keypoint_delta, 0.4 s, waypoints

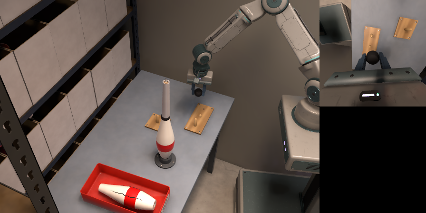R 175 1123 1212, 0 100 1, -98 0 20, 38. Base. Camera 1325, 0 71 71, 100 1 0

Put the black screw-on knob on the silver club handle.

R469418454490499523511500476 B500500500
